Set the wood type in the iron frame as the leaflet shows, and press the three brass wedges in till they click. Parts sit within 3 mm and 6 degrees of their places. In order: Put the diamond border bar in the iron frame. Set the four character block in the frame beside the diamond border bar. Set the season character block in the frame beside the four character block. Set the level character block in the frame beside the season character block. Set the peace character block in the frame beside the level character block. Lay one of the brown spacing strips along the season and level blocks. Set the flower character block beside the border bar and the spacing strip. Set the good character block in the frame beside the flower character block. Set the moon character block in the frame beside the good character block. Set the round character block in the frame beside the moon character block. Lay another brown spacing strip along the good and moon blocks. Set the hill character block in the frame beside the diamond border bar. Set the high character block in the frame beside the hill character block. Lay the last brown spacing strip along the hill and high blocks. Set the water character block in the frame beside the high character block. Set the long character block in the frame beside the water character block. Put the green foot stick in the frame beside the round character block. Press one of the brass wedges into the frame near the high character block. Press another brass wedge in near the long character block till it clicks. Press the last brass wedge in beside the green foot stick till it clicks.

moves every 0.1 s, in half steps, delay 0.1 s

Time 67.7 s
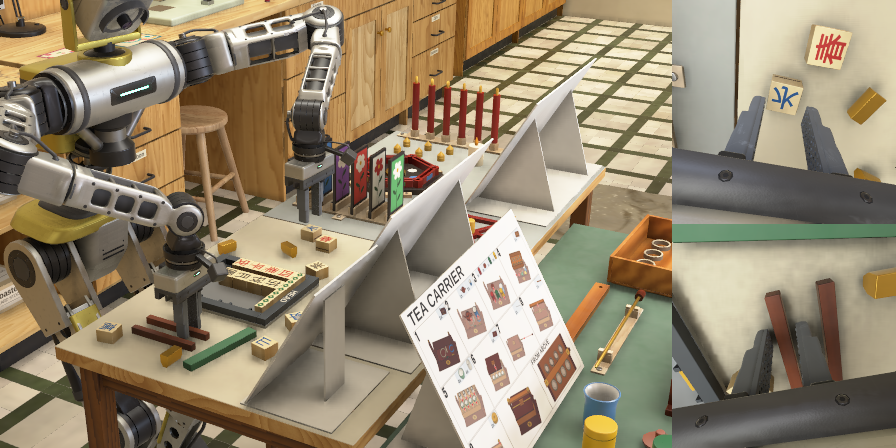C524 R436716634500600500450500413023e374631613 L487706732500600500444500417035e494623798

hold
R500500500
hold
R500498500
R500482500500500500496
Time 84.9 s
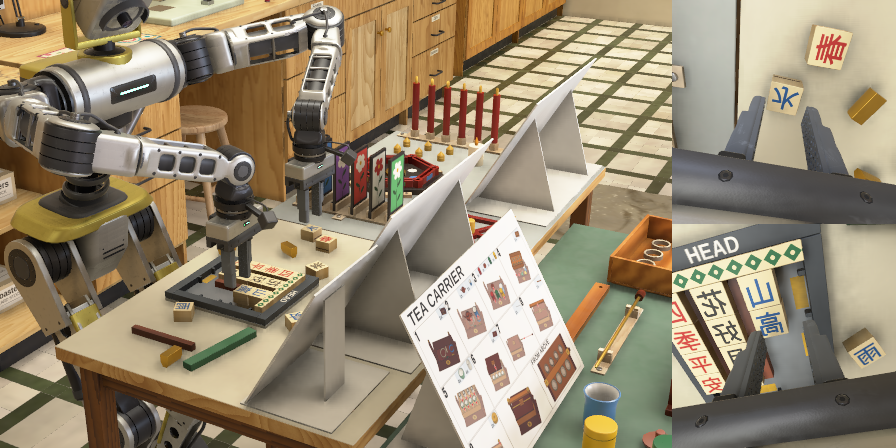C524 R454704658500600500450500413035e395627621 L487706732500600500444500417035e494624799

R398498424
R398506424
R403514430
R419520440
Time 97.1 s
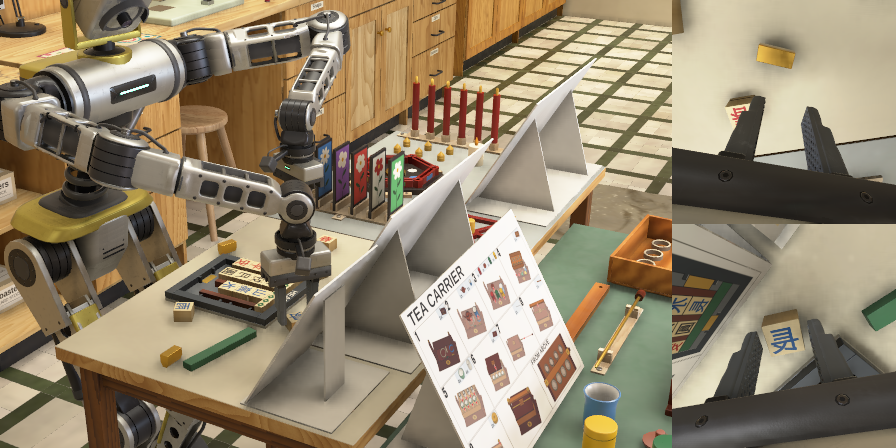C524 R482713638500600500408500461041e413638634 L481702721500600500441500581035e497624788

hold
hold
R500490500
R500474500500500500492
R494454506500498500500
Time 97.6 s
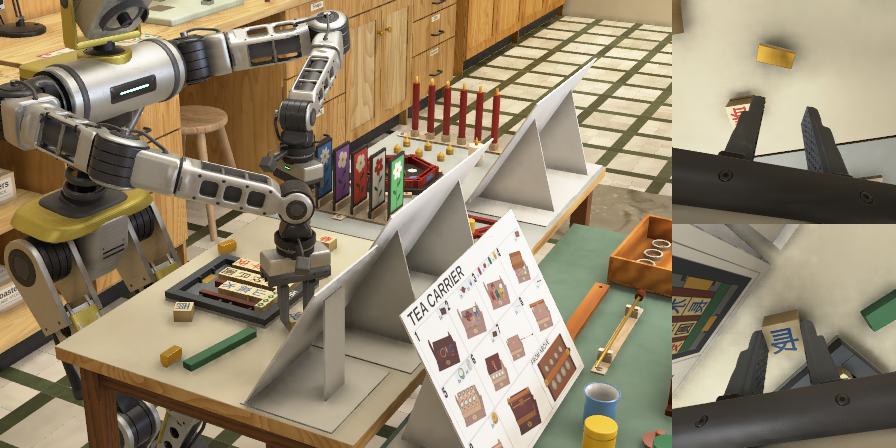C524 R482711638500600500408500461031e412637634 L481702721500600500441500581035e497624788

R483438517500492500500
R459442535500480500500
R432462556500466500500e451458461
R412482573501456501500e447464463
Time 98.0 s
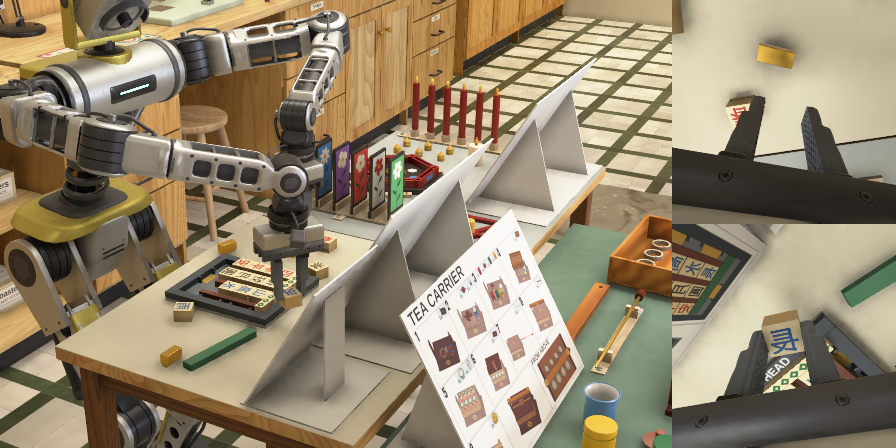C524 R476700644500600499413500451031e405628628 L481702721500600500441500581035e497624788

R400494581501452501500e448472467
R399506582501452501500
R406512578501454501500
R420520564501460501500
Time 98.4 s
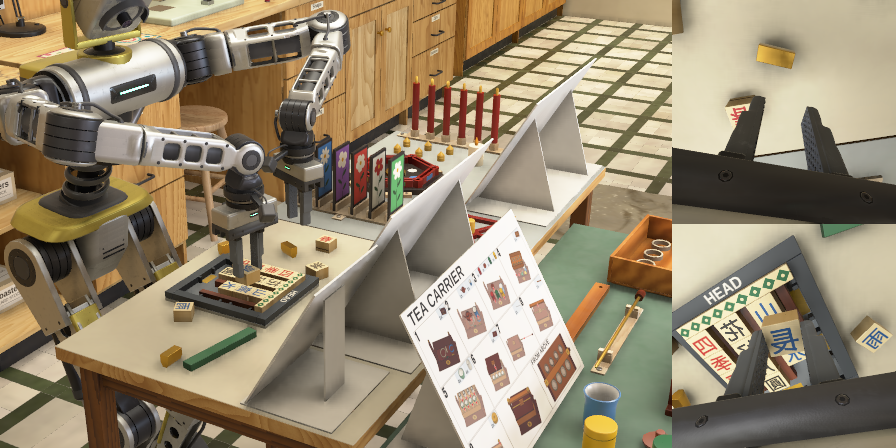C524 R455699660501600499435500424031e396624622 L481702721500600500441500581035e497624788

R439524549501470501500
R461522532501482501500
R483512514
R496502504501498501500
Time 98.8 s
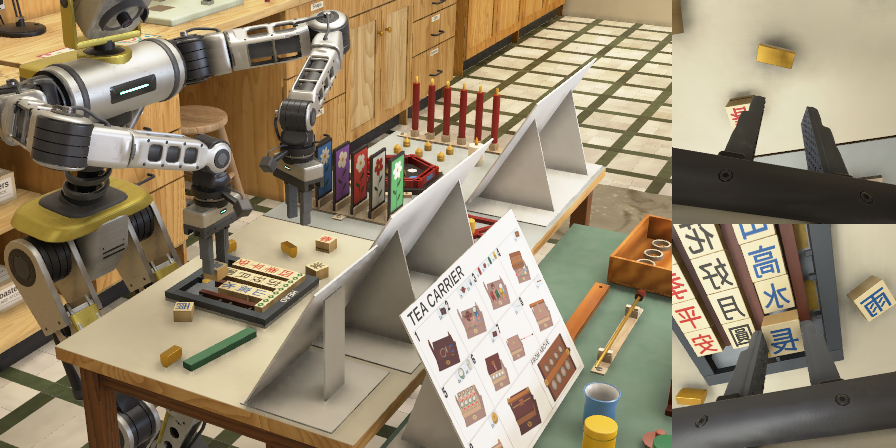C524 R444703669500600500450500414031e395625621 L481702721500600500441500581035e497624788

R500500500
hold
R503506500
R501516501
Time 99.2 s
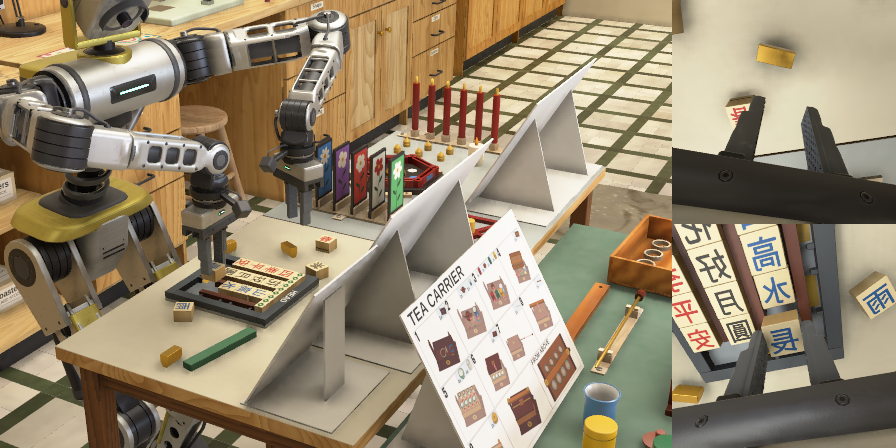C524 R444703669500600501450500413031e395626621 L481702721500600500441500581035e497624788

R500524500
R501528499
R503528497
R503522500
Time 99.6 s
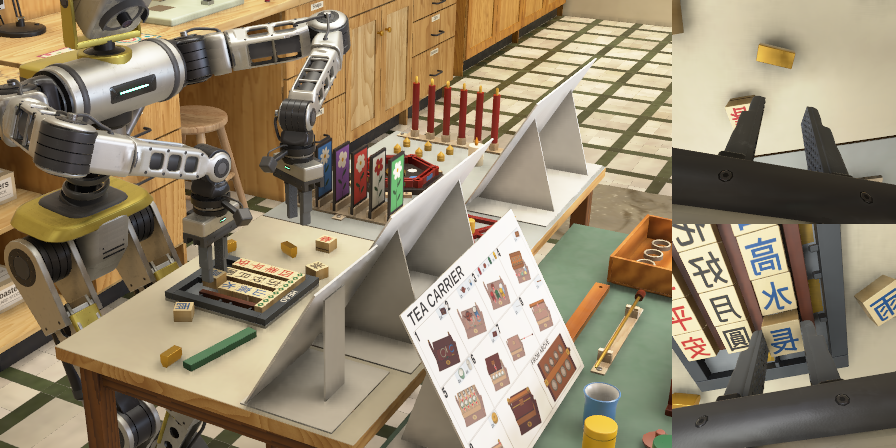C524 R444709669500600501450500413031e396629621 L481702721500600500441500581035e497624788

R503514500499500499500
hold
hold
hold
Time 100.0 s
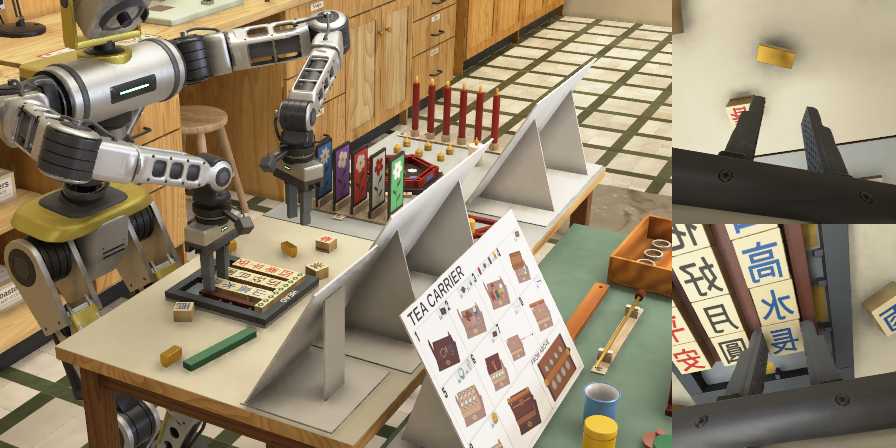C524 R445711669500600500450500413031e397630622 L481702721500600500441500581035e497624788

R500500500500500500510
R500500500500500500504
R500492500
R500478500
R499468487500492500500e487474496
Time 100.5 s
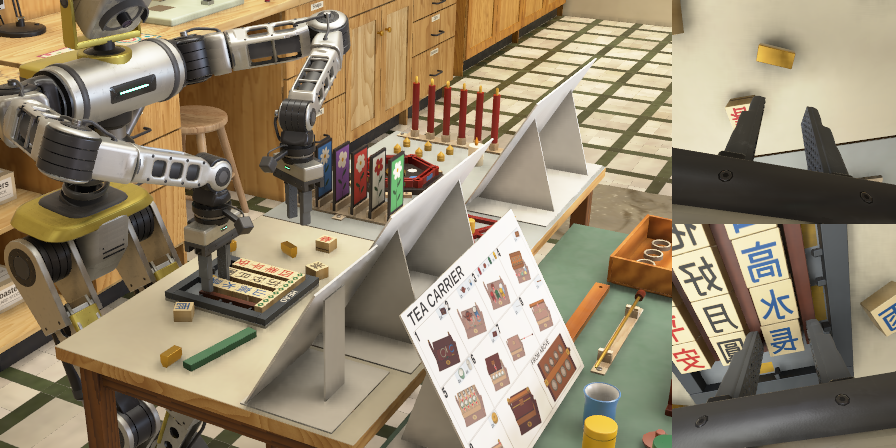C524 R445711669500600500450500413041e396630622 L481702721500600500441500581035e497624788

R499466465500478500500
R496470436501460501500
R495476409500442500500
R496484390500430500500
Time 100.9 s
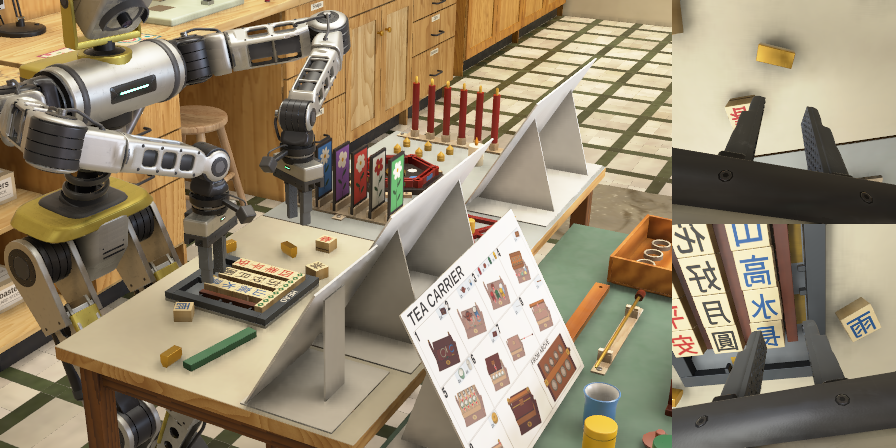C524 R444703659500600500470500405035e387625618 L481702721500600500441500581035e497624788

R494492380500424500500
R493498375500420500500
R493504375500420500500
R494510380499422499500
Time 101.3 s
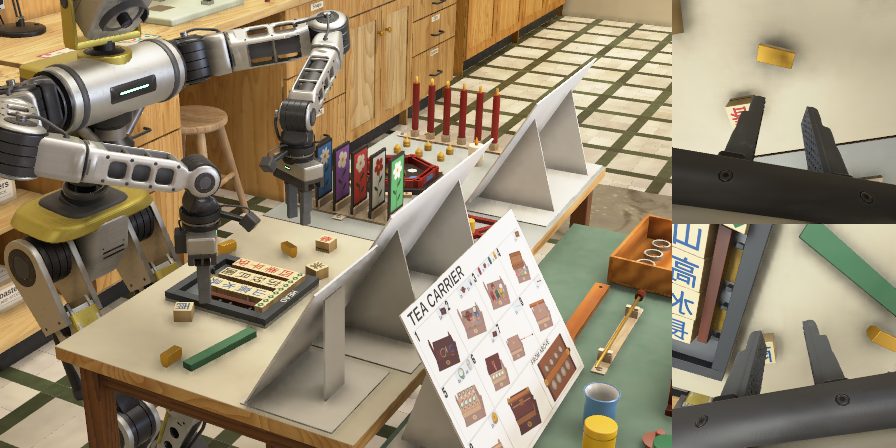C524 R443702633500600501525501403035e375627613 L481702721500600500441500581035e497624788

R493518387499426499500e477512494
R493522404499436499500e492510497
R497526428499452501500
R499522456499470501500
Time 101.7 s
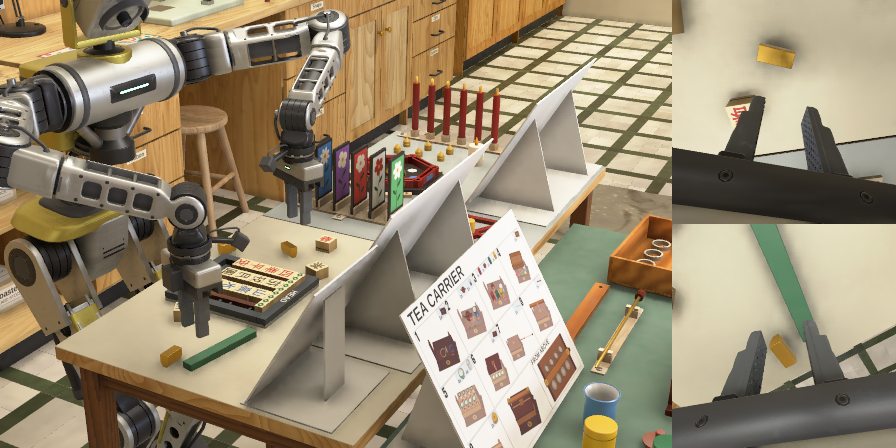C524 R441706611500600501568500427035e372630613 L481702721500600500441500581035e497624788

R499512482499486499500
hold
R500500500
hold
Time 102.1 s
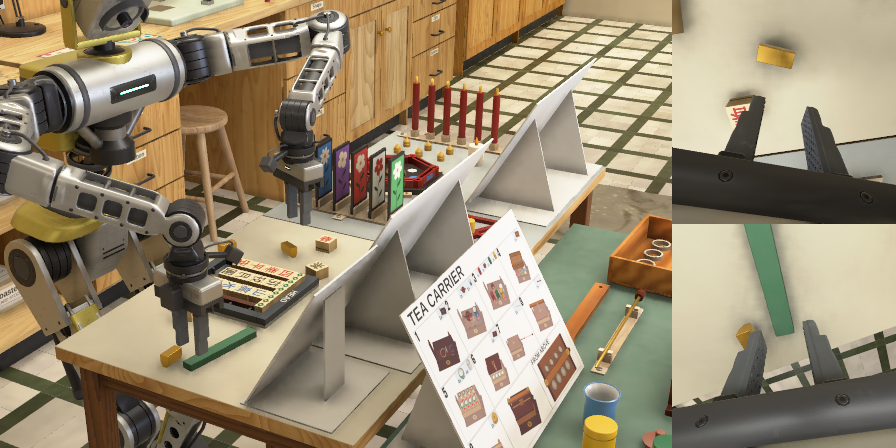C524 R441708607500600500575500434035e372631613 L481702721500600500441500581035e497624788

R500502500500500500493
R497510503
R497518503
R499522501
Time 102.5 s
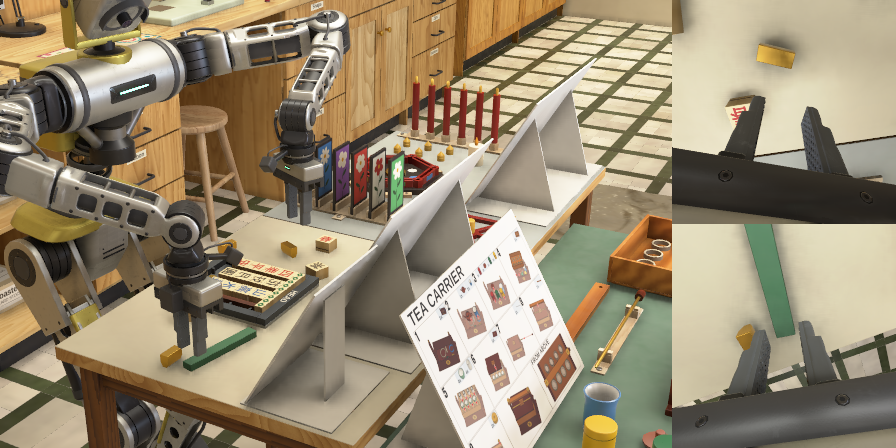C524 R441710607500600500575500434028e372632613 L481702721500600500441500581035e497624788

R501524501
R500524500
R500518500
hold
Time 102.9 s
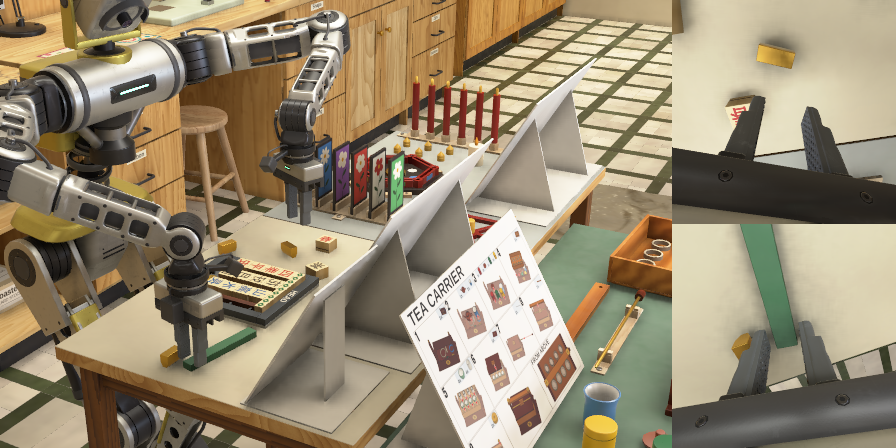C524 R441715607500600500575500434028e373634613 L481702721500600500441500581035e497624788

hold
hold
R500500500500502500484
hold
hold
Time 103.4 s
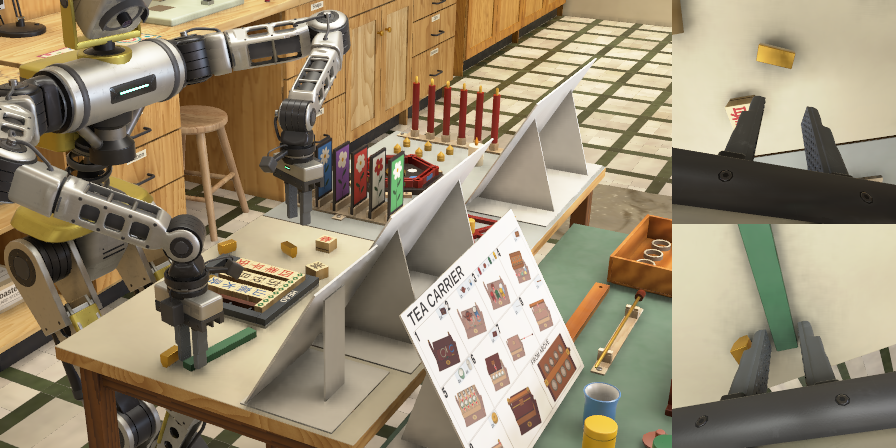C524 R441715608500600500575500433019e373634613 L481702721500600500441500581035e497624788

hold
R499490501
R500474500500498500492
R500452508
R498432524500498500500
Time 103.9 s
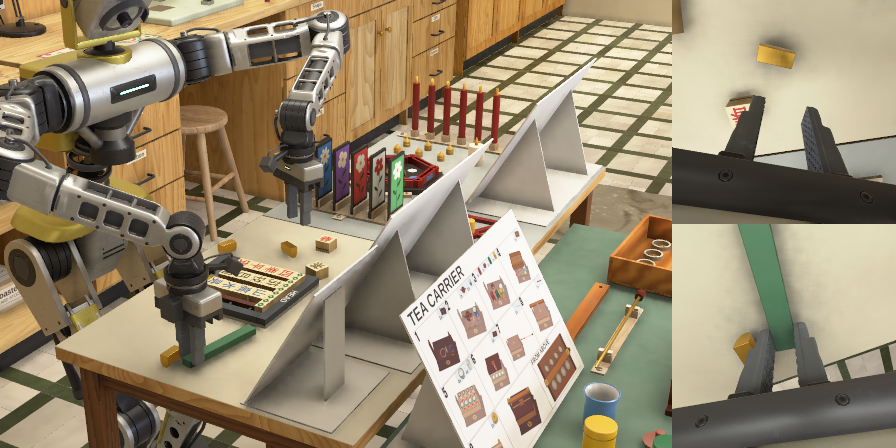C524 R441711608500600500575500434019e372632613 L481702721500600500441500581035e497624788

R494436551500496500500
R491458582501492501500
R488482607501490501500
R487492619501488501500e516484504
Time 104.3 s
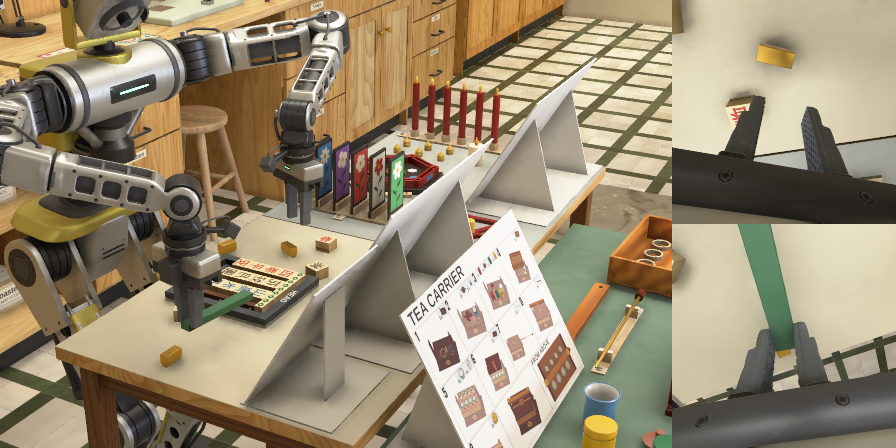C524 R439700621500600500578500437019e370627612 L481702721500600500441500581035e497624788

R487498624500488500500
R487502624500488500500
R486510620501488501500
R486516612501488501500
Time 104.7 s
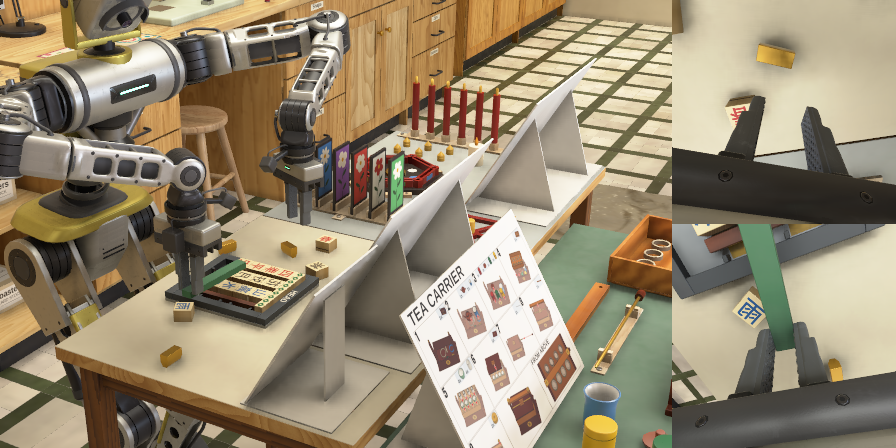C524 R436700647500600499583499444019e377625614 L481702721500600500441500581035e497624788

R489524595503490500500
R494528573506492497500
R495524547
R498512518
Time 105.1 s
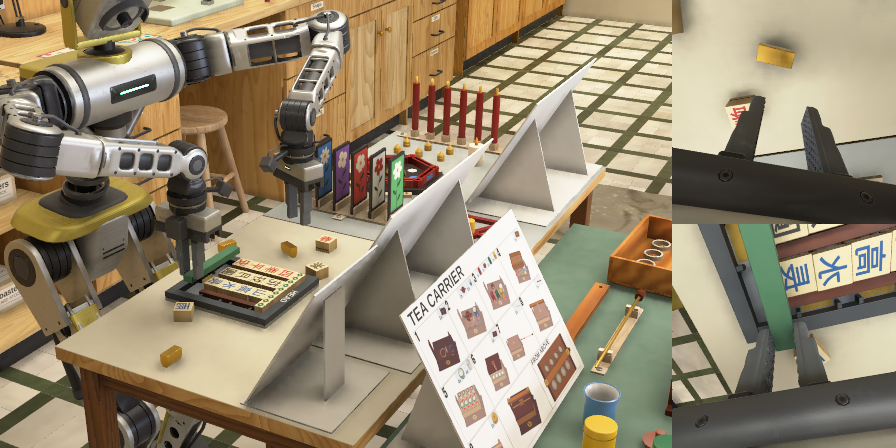C524 R434705666501600501587500450019e386628617 L481702721500600500441500581035e497624788

hold
hold
hold
R501510499504500499500e496500499
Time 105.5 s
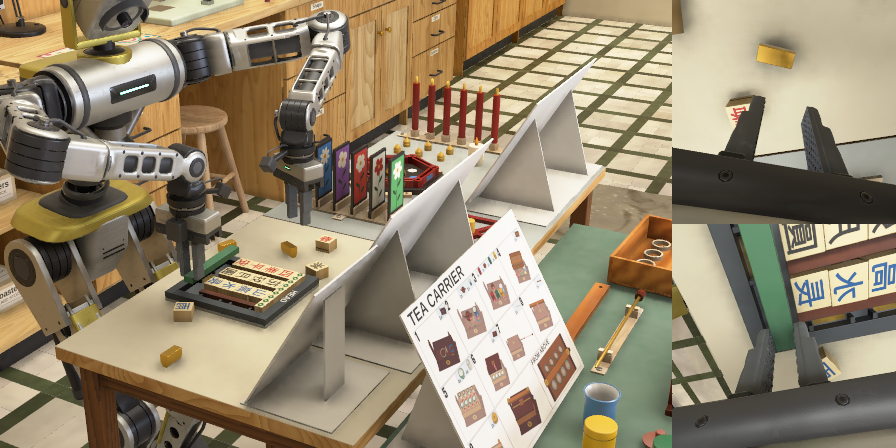C524 R434706667501600502587500450019e386628617 L481702721500600500441500581035e497624788

R501522499507500496500
R501526499507500496500
R500522500
R500514497501500499500
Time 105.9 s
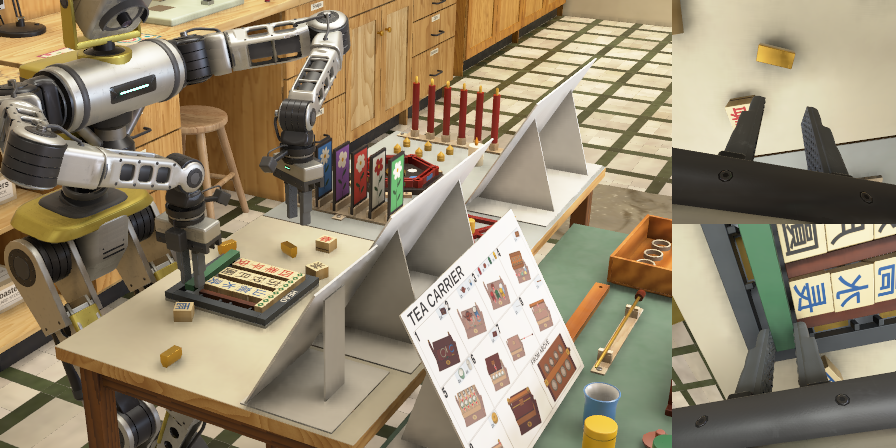C524 R435710667503600506587500450019e385630616 L481702721500600500441500581035e497624788

R499506493
R499502496496500501500
R501502499490500504500
R503504500487500507500
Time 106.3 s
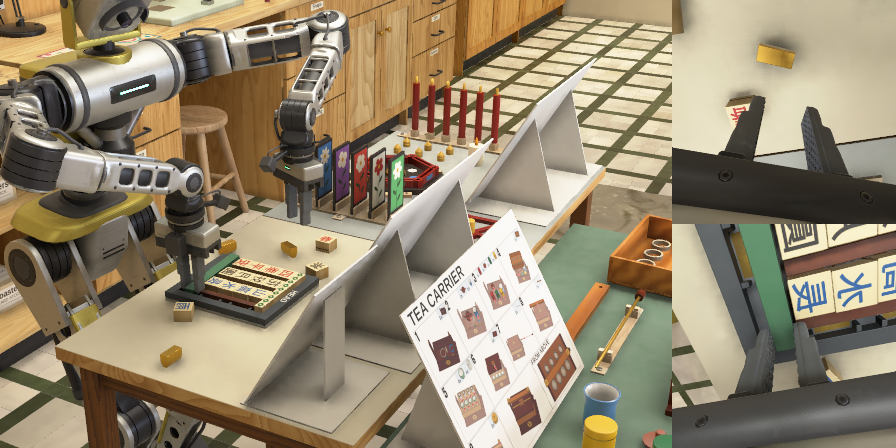C524 R434712666502600503587500450019e386631617 L481702721500600500441500581035e497624788

R503502500490500507500
R501502501493500504500
hold
R500500500
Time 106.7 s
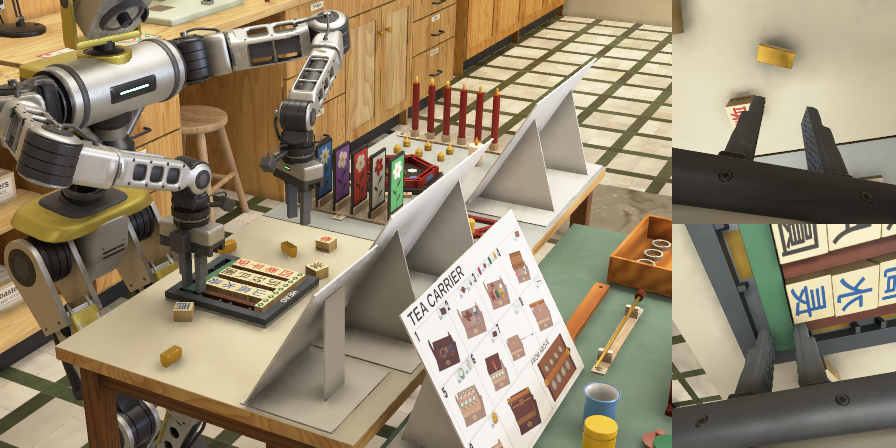C524 R435712666499600497587500450019e390630618 L481702721500600500441500581035e497624788

hold
R500500500500500500510 L500500500500498500512
R500500500500500500508
hold
hold
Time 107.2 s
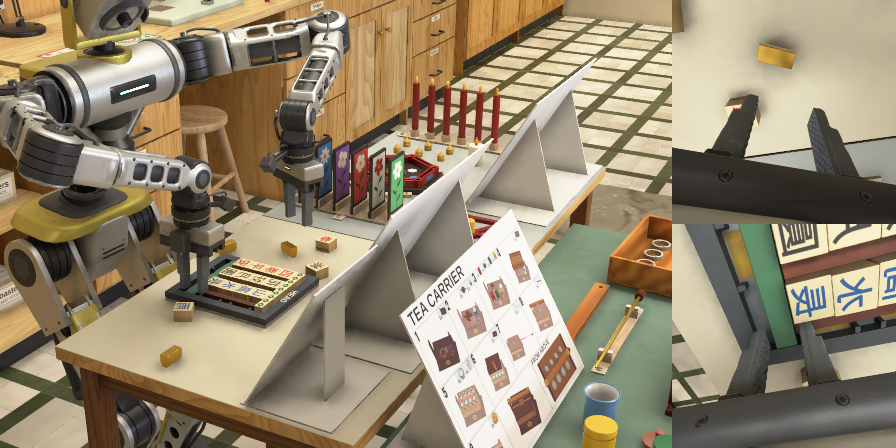C524 R435712666499600497587500450027e390630618 L481702721500600500440500580047e497624788

R500498500
R500486500504500499500
R501472499506498497500 L499500499
R497462486504488499500 L489504483
R490458467501474499500 L481508466
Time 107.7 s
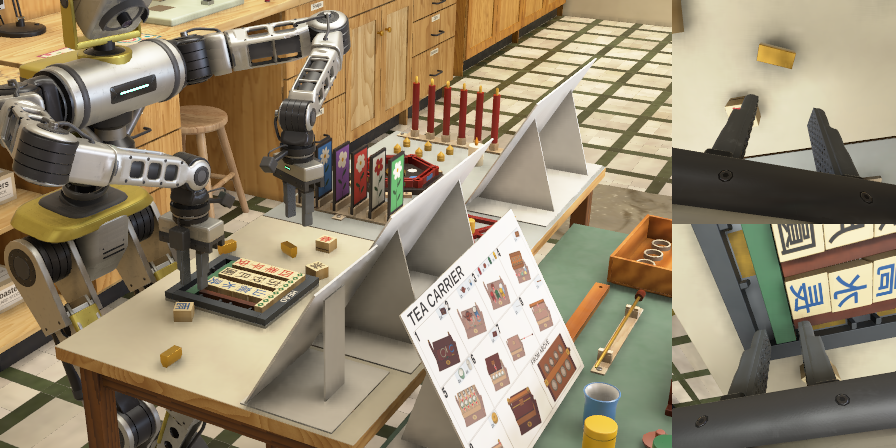C524 R435708666500600500588500452027e386628617 L481702721500600500440500580047e497624786

R481462432501452499500 L476516459
R471470402500430500500 L479520462
R467478387500416500500 L488514476
R467484384500412500500e408496489
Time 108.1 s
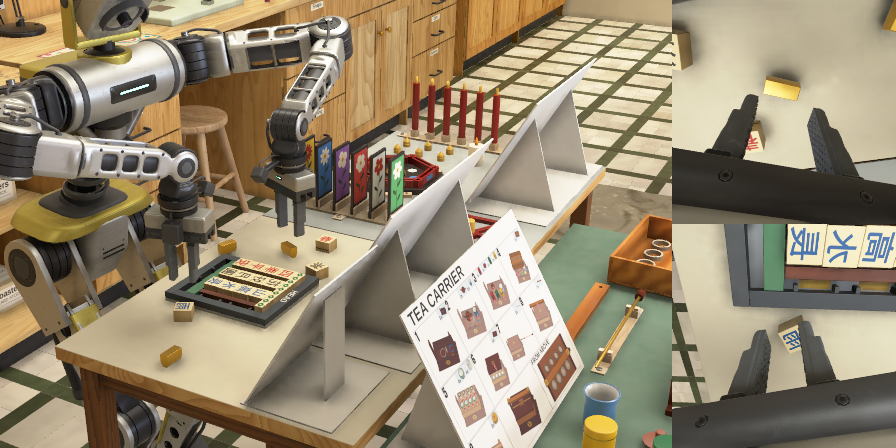C524 R430700650501600500600499490027e368626612 L476706713500600500441500580047e498626776

R467490384499412501500e419498495
R469496382499410501500e435506499
R469502385500414500500e443508502
R470508392500418500500 L500500500
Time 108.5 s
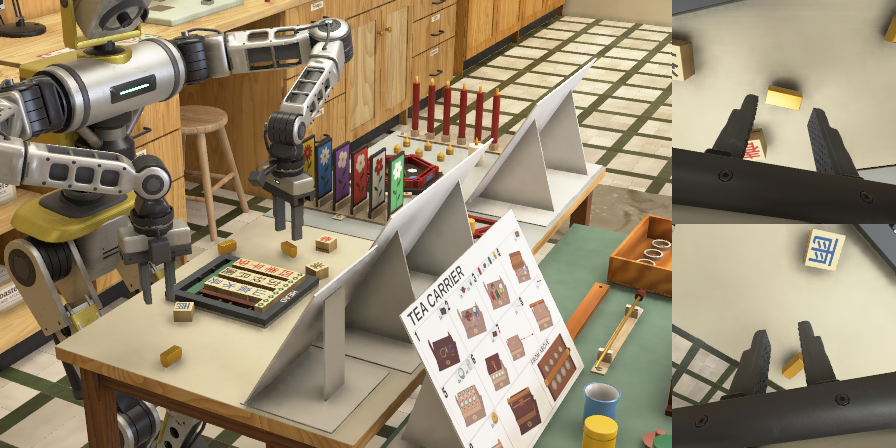C524 R423699624500600500585500552027e353626612 L476706713500600500440500580047e498626776

R475514412499432499500
R481520435497450500500
R489516463497472500500
hold
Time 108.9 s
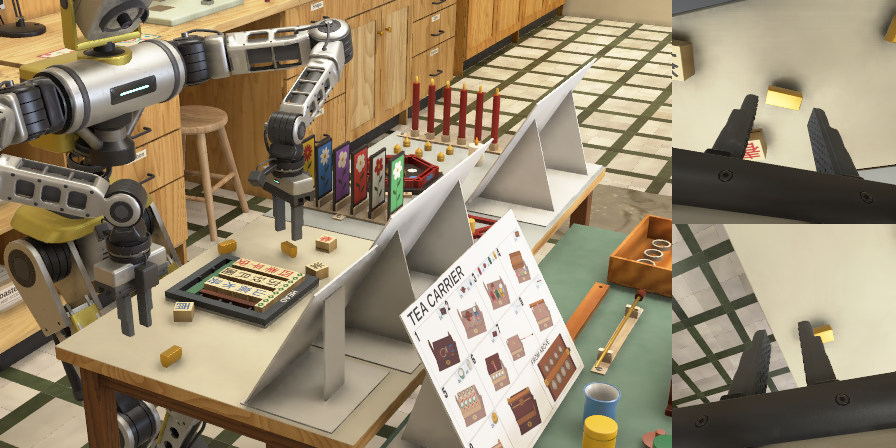C524 R418702607500600500555500584027e348629612 L476706713500600500440500580047e498626777

R501500499500498500500
hold
R500500500
hold
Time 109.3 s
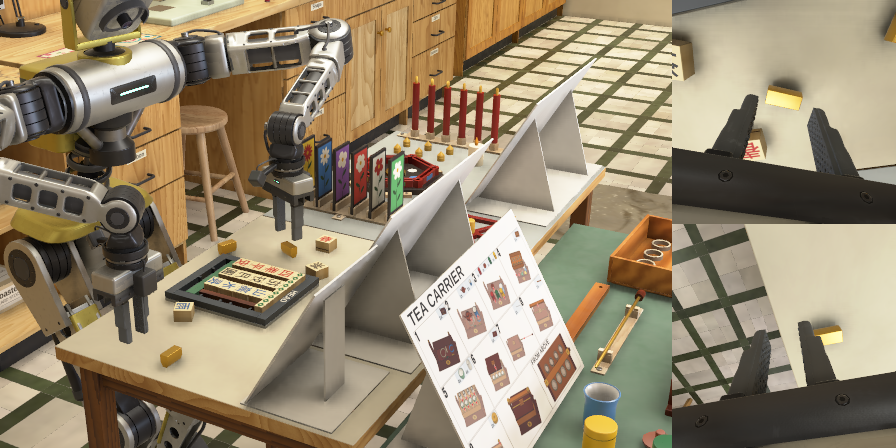C524 R418702607500600500553500585027e348629612 L476706713500600500440500580047e498626777

L500514500500504500500e501500499
L501530501500506500500e501508493
L501534501
L500530500
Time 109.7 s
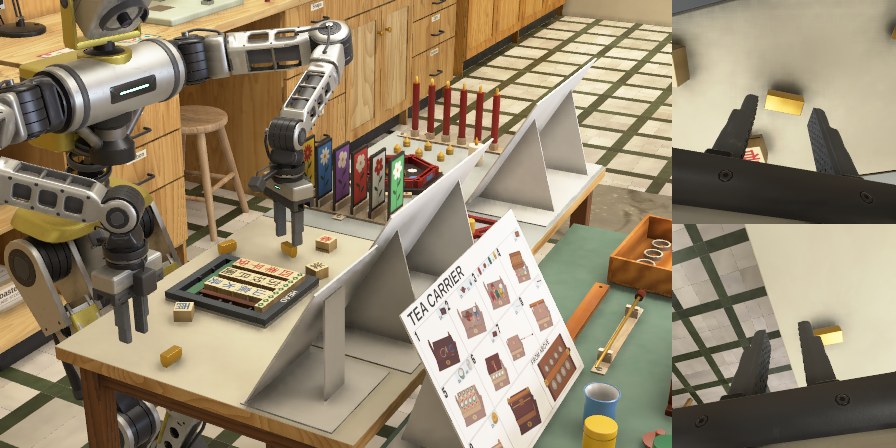C524 R418702607500600500553500585027e348628612 L476711713500600500443500582047e498627775

L500518500
hold
L500500500
hold
L500500500500500500481
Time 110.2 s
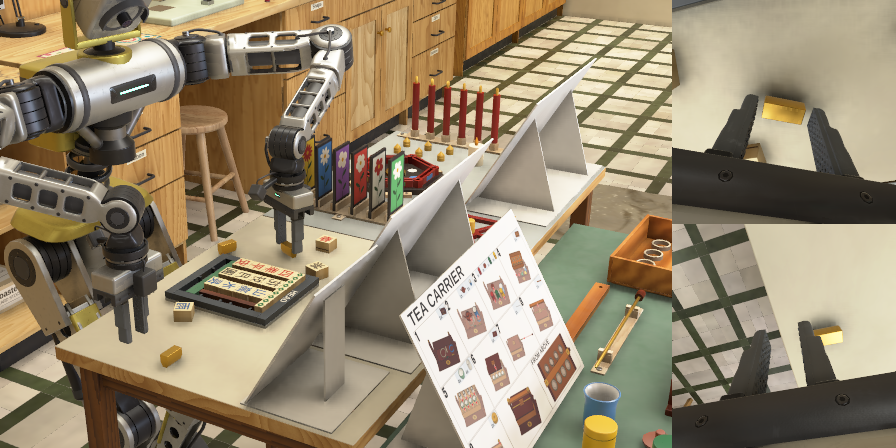C524 R418702607500600500553500585027e349628612 L476713713500600500443500582047e498629775

L500500500
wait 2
L500498500500500500492
L500486500
L500468497
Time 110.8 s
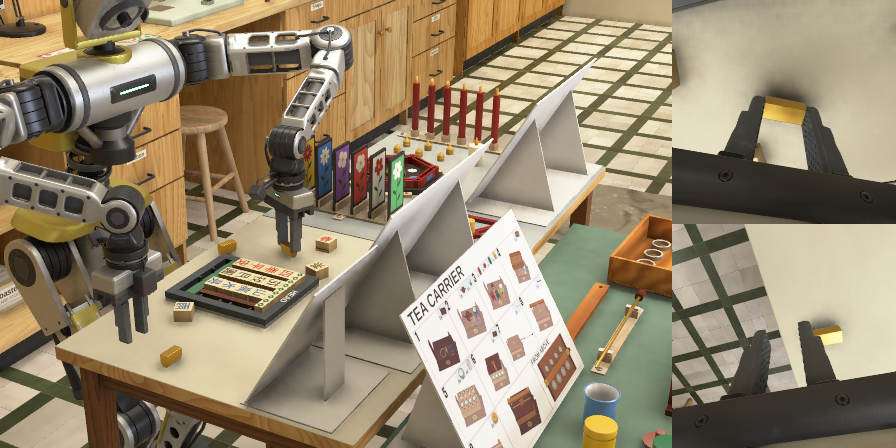C524 R418702607500600500553500585027e349628612 L476713713500600500443500582035e498629775

L496448487500498500500
L490436470500494500500
L479446436500488500500
L470468404500480500500e487482404
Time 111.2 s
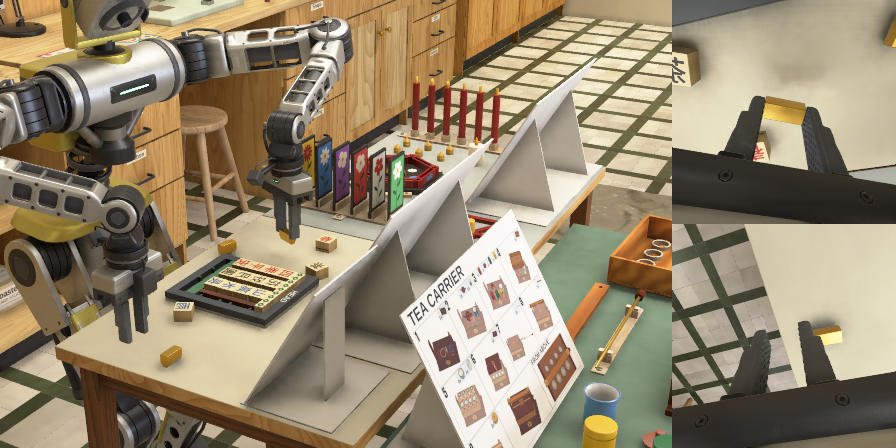C524 R418702607500600500553500585027e349628612 L475702708500600500440500580035e497623770

L463484382500476500500e477492382
L462490375500474500500e467502381
L459498372499474501500e456512381
L459504372497474500500
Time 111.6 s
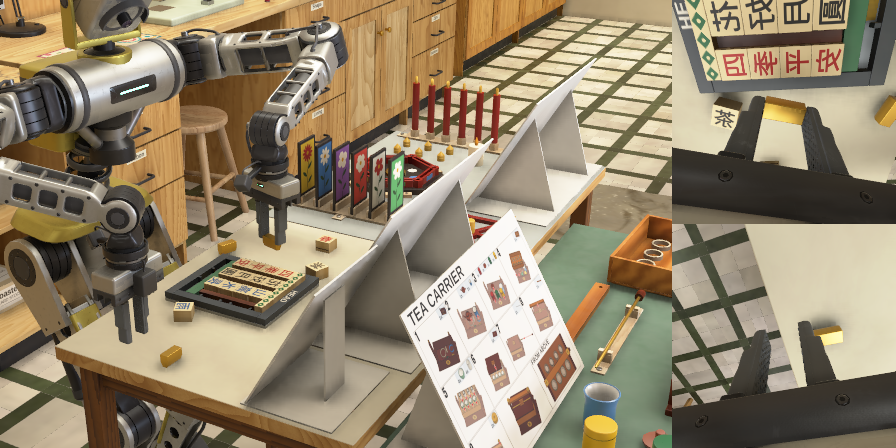C524 R418702607500600500553500585027e349628612 L467698683500600501427499568035e490623744

L462510378499476499500
L464518386499478499500
L471522408499482499500
L481524432499486499500
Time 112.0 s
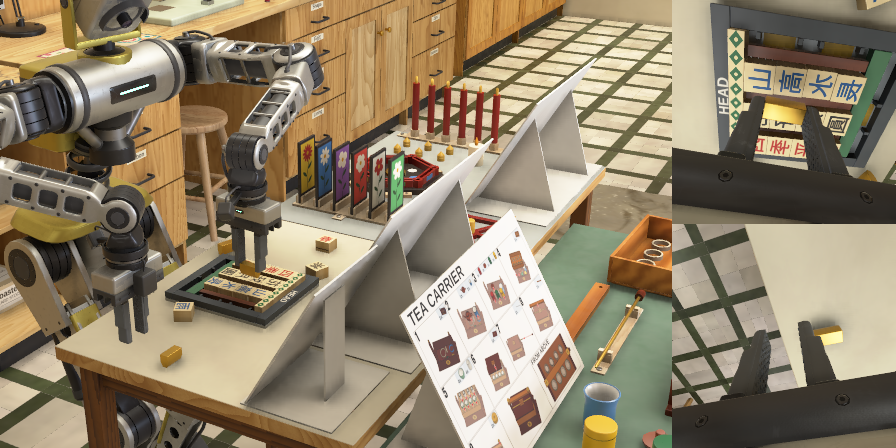C524 R418702607500600500553500585027e348628612 L460700661500600501417499556035e480628727

L492518463
L499508487
hold
hold
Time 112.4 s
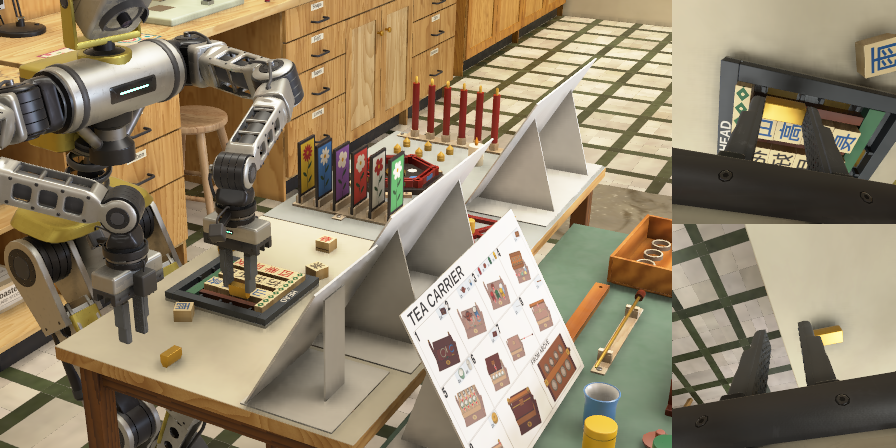C524 R418702607500600500553500585027e348628612 L457704651500600501414500550035e472632719

L503500500500498500500
hold
L500504500
L500516500
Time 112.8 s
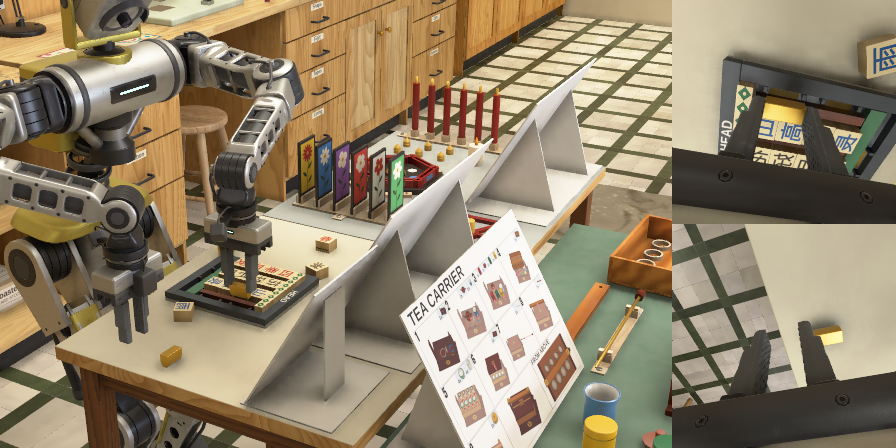C524 R418702607500600500553500585027e348629612 L457704651500600500413500550035e472632719

L501526501
L501526501
L501522501
L501520501
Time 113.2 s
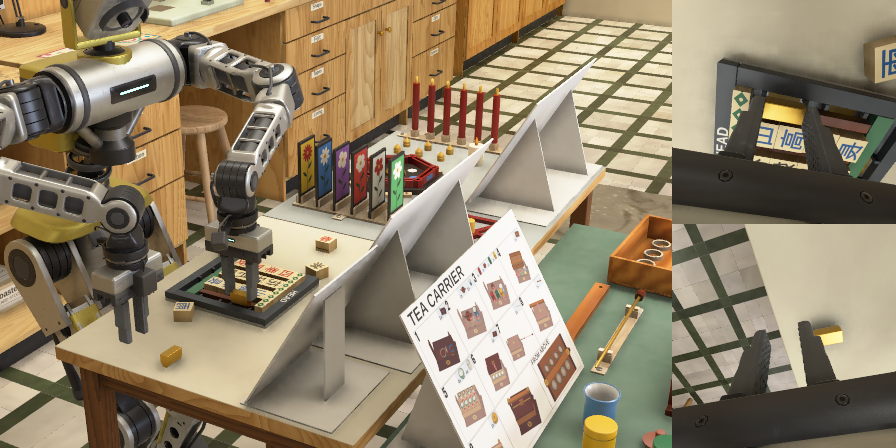C524 R418702607500600500553500585027e348629612 L457709651500600501413500550035e472635719

L501516501
L500508500
hold
hold
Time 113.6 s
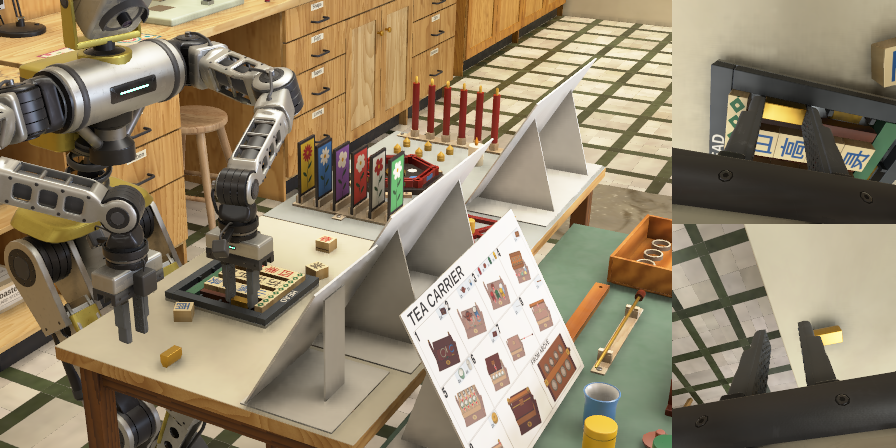C524 R418702607500600500553500585027e349629612 L457711652500600501413500550035e472636719

L500510500
L500518500
L500522500
L500526500
L501526499
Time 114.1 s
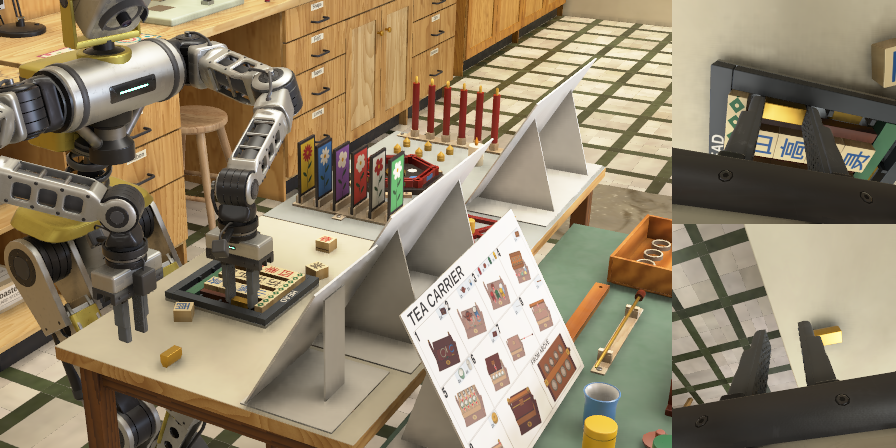C524 R418702607500600500553500585027e349628612 L457712652500600500413500550035e472637719

L501524499
L501510499500502500500
L501498499
L501496499
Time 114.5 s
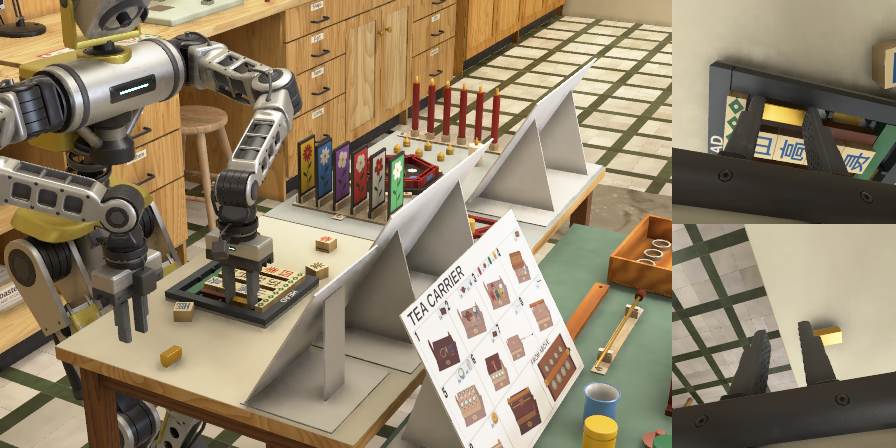C524 R418702607500600500553500585027e348629612 L457712652500600500413500550035e472637719

R500498500
hold
hold
L500504500500500500510
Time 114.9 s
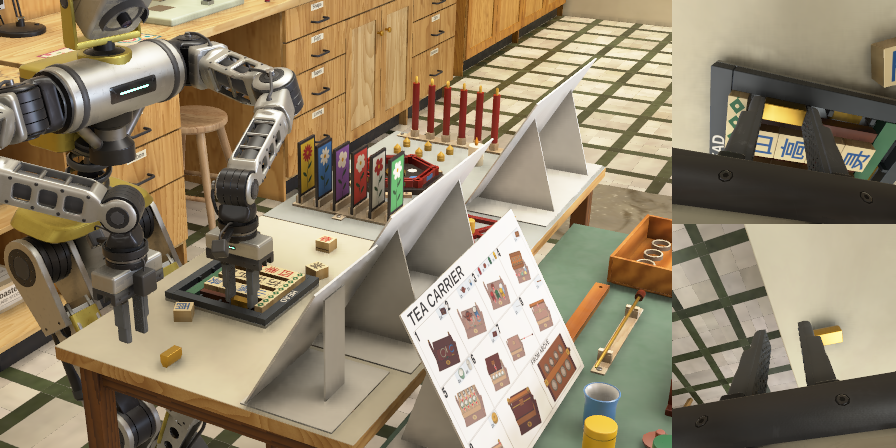C524 R418702607500600500553500585027e348629612 L457712652500600500414500550035e472636719

L500506500500500500505
hold
L500500500
L500484500
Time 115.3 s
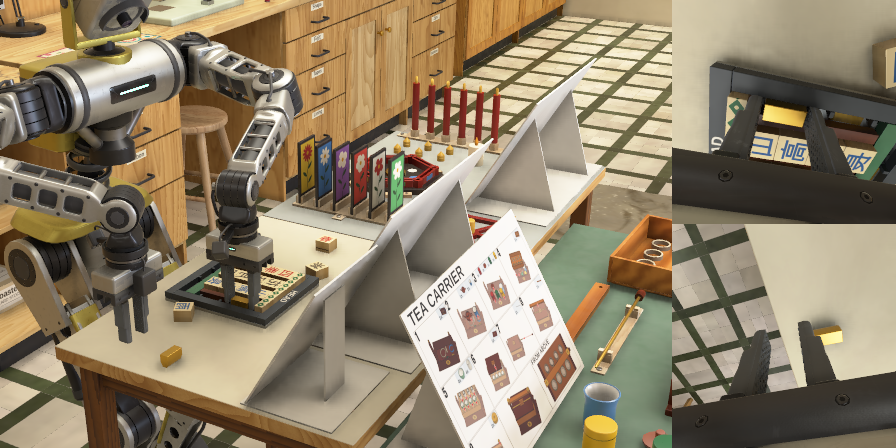C524 R418702607500600500553500585027e348628612 L457712652500600501414500550040e472637719

L500470500
L500476500
hold
hold
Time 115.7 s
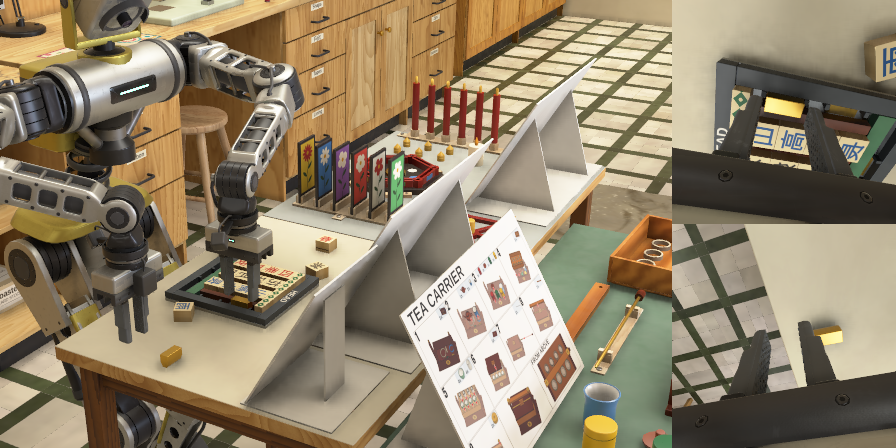C524 R418702607500600500553500585027e348628612 L457708652500600500414500550040e472634719

hold
L500500500500500500460
hold
hold
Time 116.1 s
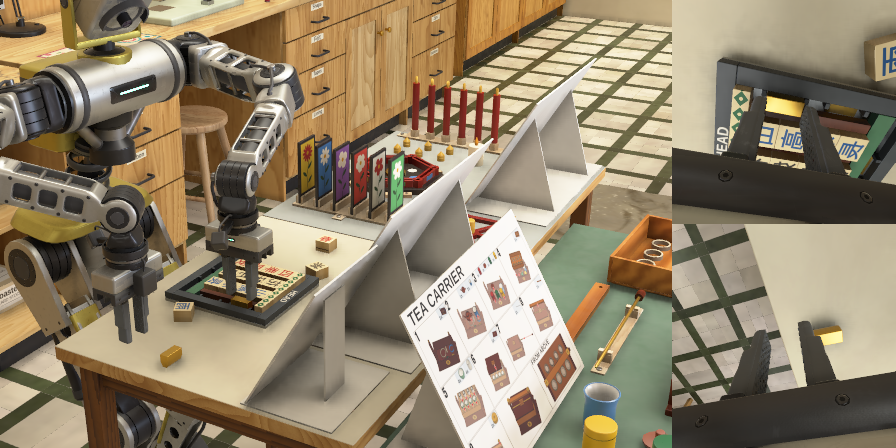C524 R418702607500600500553500585027e348629612 L457708652500600500414500550002e472634719

hold
hold
L500502500
L500508500
L500516500
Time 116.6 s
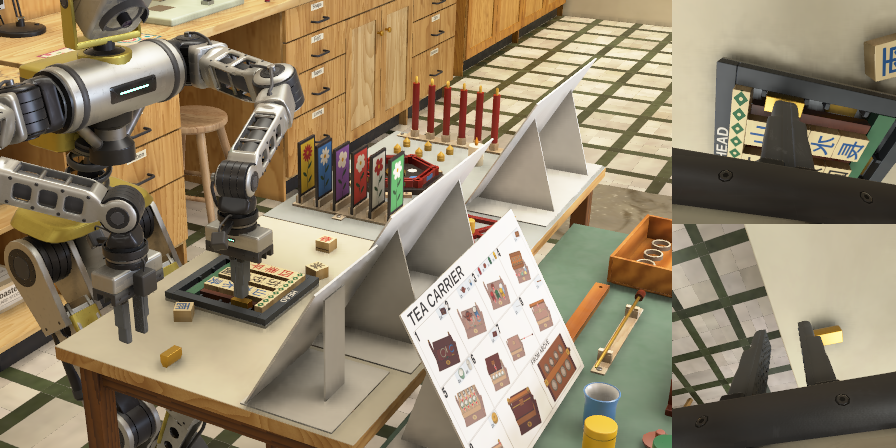C524 R418702607500600500553500585027e348628612 L457709652500600500414500550000e472635719

L500520500
L500520500
L500526500
L500530500500500500500
